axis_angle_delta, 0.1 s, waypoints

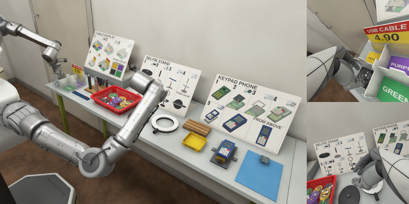R 533 -533 238, 31 64 -71, 90 -44 0, 16, tips 16 35 134, 26 67 135, 7 67 135, -11 43 71. L 532 275 63, 0 0 -100, -58 -82 0, 15, tips 15 -28 134, 17 -73 135, 7 -47 80, -11 -43 71. Base. Camera -169 -1055 705, 70 48 -52, 59 -81 5

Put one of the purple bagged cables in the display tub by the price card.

right position: 0.0 0.0 0.1; rotation: -0.04 -0.19 0.98 0.5; gripper: 1.6; thumb: 0.0 0.0 0.0; index: 0.0 -0.1 0.0; ring: 0.0 0.0 0.0
left position: 0.1 -1.0 4.9; rotation: 0.48 0.74 0.46 0.1; gripper: 2.1; thumb: -0.1 0.3 0.0; index: 0.0 -0.5 0.0; middle: 0.0 0.0 -0.1; ring: 0.0 0.0 0.0
base: 0.0 0.1 0.0
